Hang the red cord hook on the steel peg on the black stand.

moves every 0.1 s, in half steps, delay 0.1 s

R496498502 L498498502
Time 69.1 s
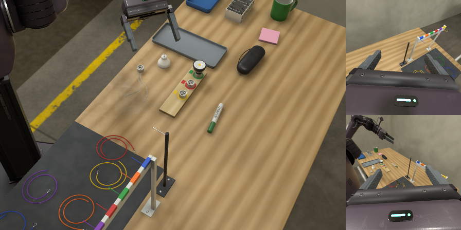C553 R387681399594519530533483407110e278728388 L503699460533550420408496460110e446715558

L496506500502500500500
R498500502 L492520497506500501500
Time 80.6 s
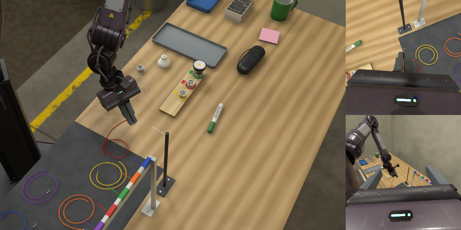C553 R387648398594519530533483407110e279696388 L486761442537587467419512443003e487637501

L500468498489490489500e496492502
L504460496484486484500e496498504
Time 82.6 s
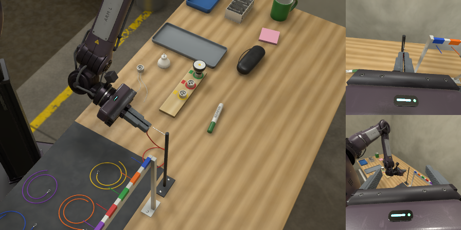C553 R387648398594519530533483407110e279696388 L499740422581534453450500413003e488643477

hold
L498498504
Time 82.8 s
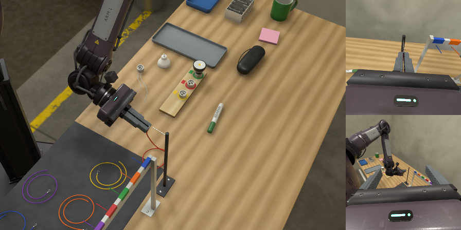C553 R387648398594519530533483407110e279696388 L499740421581534453450500413003e488643477

L498498504
L498498504
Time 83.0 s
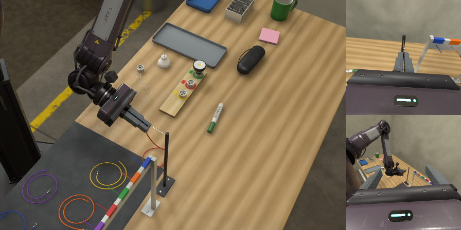C553 R387648399594519530533483407110e279696388 L499740422581534453450500413003e488643477

hold
hold
L502498500
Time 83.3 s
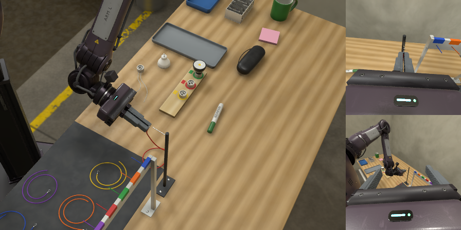C553 R387648398594519530533483407110e279696388 L499740422581534453450500413003e488643477

L508500499
L510500497
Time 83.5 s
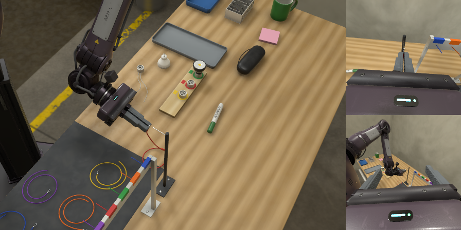C553 R387648398594519530533483407110e279696388 L499740422581534453450500413003e488643477

L508500497
L508500497
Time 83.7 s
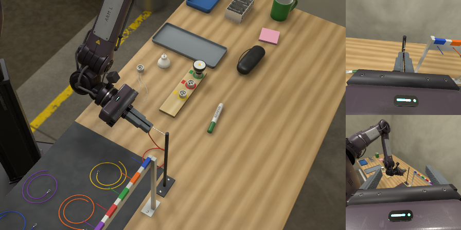C553 R387648399594519530533483407110e279696388 L500740421581534453450500413003e488643477

L510500497
L512500495
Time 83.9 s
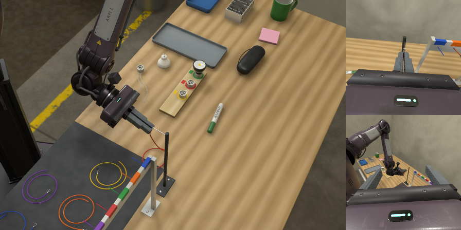C553 R387648398594519530533483407110e279696388 L501740421581534453450500413003e488643477

L512500495
L510500495
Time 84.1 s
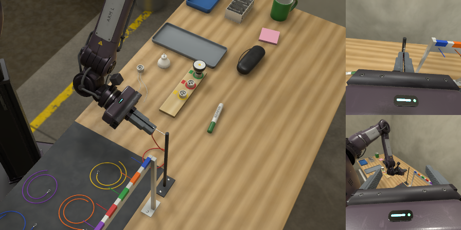C553 R387648398594519530533483407110e279696388 L503741420581534453450500413003e488643477

L510500495
hold
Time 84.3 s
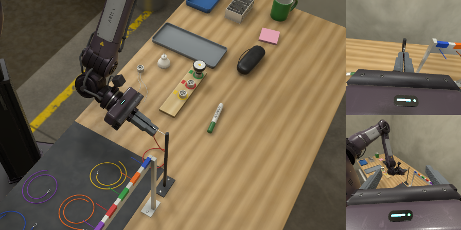C553 R387648398594519530533483407110e279696388 L504741419581534453450500413003e488643478

hold
hold
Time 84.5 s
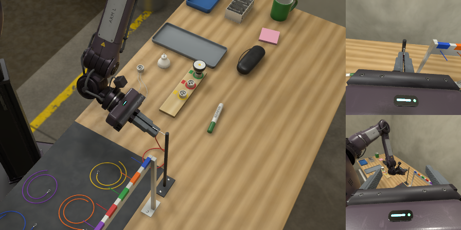C553 R387648398594519530533483407110e279696388 L505741419581534453450500413003e488643478

L498498502500498500517
hold
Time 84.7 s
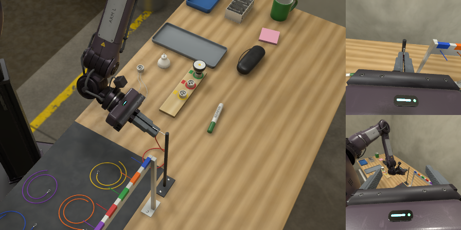C553 R387648398594519530533483407110e279696388 L505741419581534453450500413003e488643478

hold
hold
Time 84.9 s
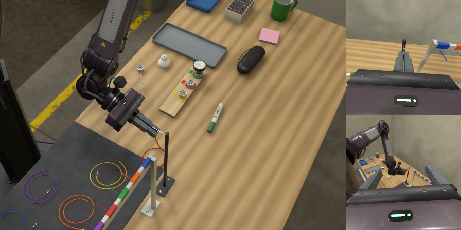C553 R387648398594519530533483407110e279696388 L505741419582534454451500413003e489644479

hold
hold
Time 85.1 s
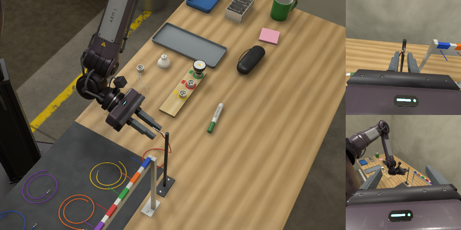C553 R387648399594519530533483407110e279696388 L505741419582534454451500413020e489644479

L492498505
L485496512
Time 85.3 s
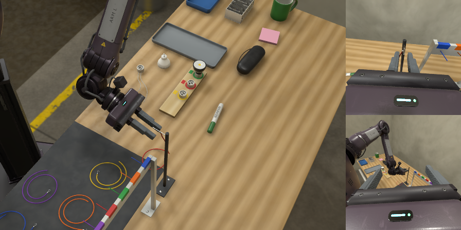C553 R387648398594519530533483407110e279696388 L505741419582534454451500413020e489644479

L474494521500500500506
L463494532500500502500
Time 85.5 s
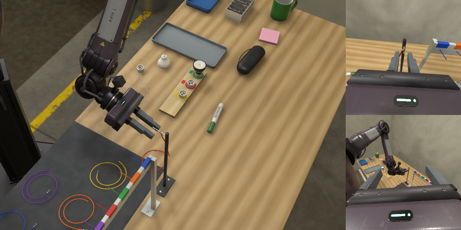C553 R387648398594519530533483407110e279696388 L503741419582534454451500413020e489644479

L458496545503500506524
L464500556505500510500e491472495
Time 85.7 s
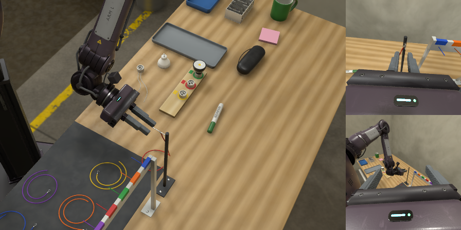C553 R387648398594519530533483407110e279696388 L500740423582535454451500413020e488643478

L474504557507500509524e486468485
L487506550505500508500e486470481
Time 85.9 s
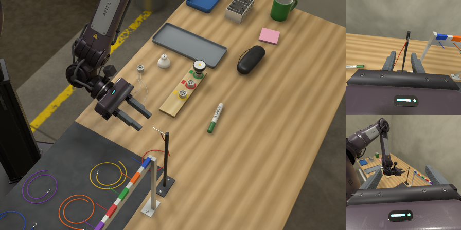C553 R387648399594519530533483407110e278696388 L496740428580539454451499413044e487640478

L496506541505500508505
L501504528
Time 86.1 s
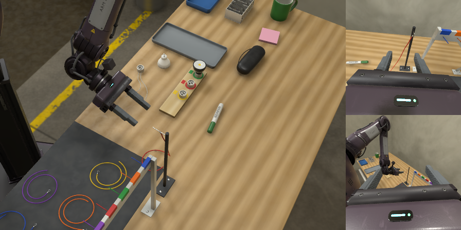C553 R387648399594519530533483407110e278696388 L494741434579542455451500413055e485636475

L502504518502500502500
hold
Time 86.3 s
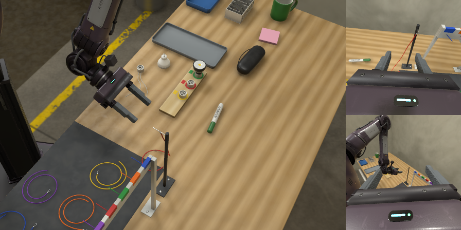C553 R387648398594519530533483407110e278696388 L494742437578544456450500413060e484634472

hold
L498498504
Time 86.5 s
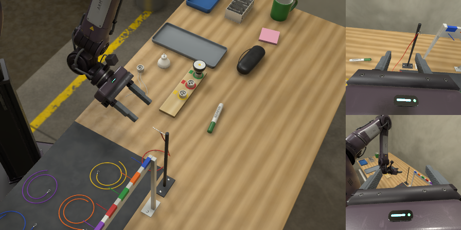C553 R387648398594519530533483407110e278696388 L494742437578545456450500413060e483633471

hold
hold
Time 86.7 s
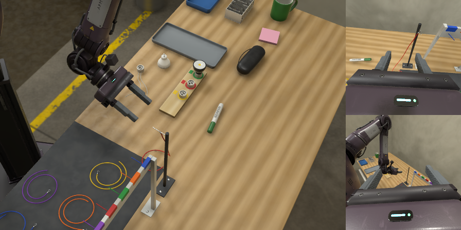C553 R387648398594519530533483407110e278696388 L494742438578545456450500413060e483633471

hold
hold
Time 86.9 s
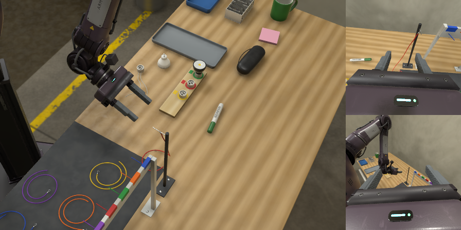C553 R387648399594519530533483407110e278696388 L494742438578545456450500413060e483633472

hold
hold
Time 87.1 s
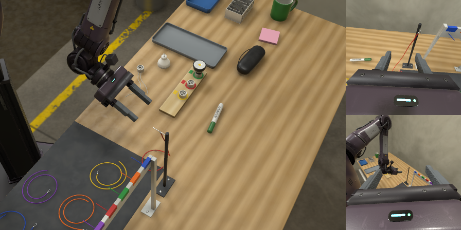C553 R387648398594519530533483407110e278696388 L494742438578545456450500413060e483633472

hold
hold
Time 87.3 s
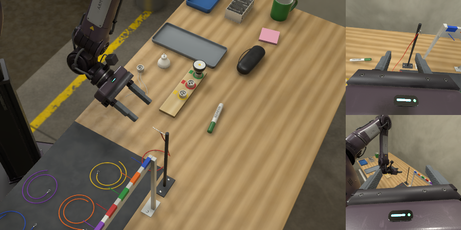C553 R387648398594519530533483407110e278696388 L494742438578545456450500413060e483633472

hold
hold
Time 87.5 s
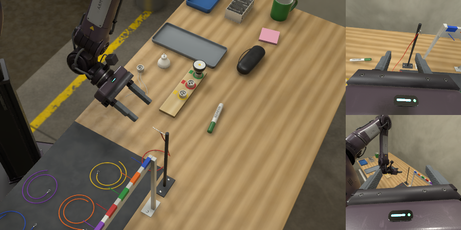C553 R387648398594519530533483407110e278696388 L494742438578545456450500413060e483633472

done
